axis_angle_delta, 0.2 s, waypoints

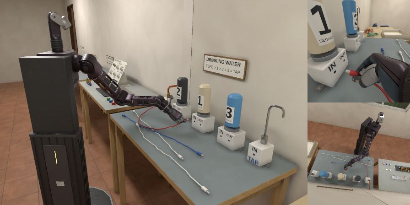R 53 -746 72, 32 -59 -74, -88 -47 0, 3, tips 13 29 104, 13 51 105, 6 38 52, -8 35 47, -18 35 43. Base. Camera -1267 -604 636, 95 3 -32, 3 -100 -1

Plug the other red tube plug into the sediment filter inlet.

position: 1.3 -2.0 -1.0; rotation: -0.82 -0.37 0.44 2.2; gripper: 0.0; thumb: 0.3 2.6 -1.3; index: 0.5 -2.7 -1.3; middle: 0.0 0.0 0.0; ring: 0.0 -0.1 0.0; little: 0.0 0.0 0.0
base: 0.0 0.0 0.0
